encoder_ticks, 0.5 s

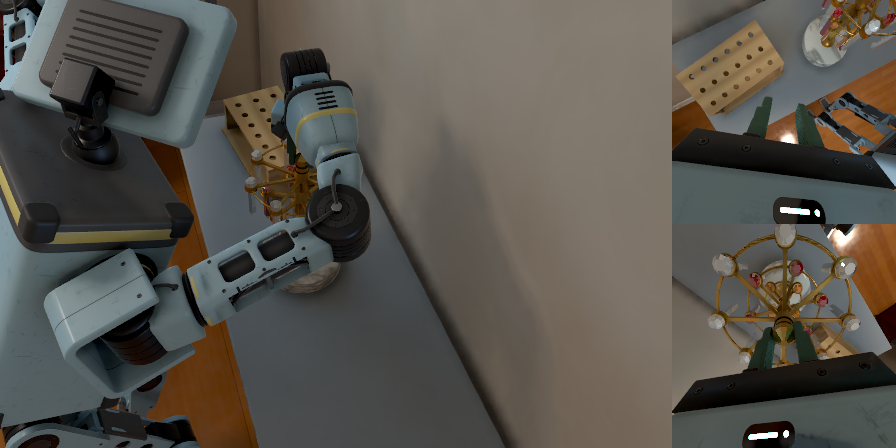R joints 129 11 -80 85 102 -103 -149, 483 -3 318, -1 0 -100, -72 70 0, 28. L joints -21 102 73 122 113 -80 -6, 423 309 344, 28 -34 -90, -79 -62 0, 33. Torso joints 407. Base. Camera -10 -860 1220, 38 56 -74, 85 -52 5
3513,2174,1132,3020,3205,880,350,28,1808,3210,2874,3439,3333,1143,1981,33,407,0,0,2048

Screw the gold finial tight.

3544,2175,1102,3015,3233,898,717,0,1829,3213,2861,3436,3339,1142,1980,33,404,0,0,2048
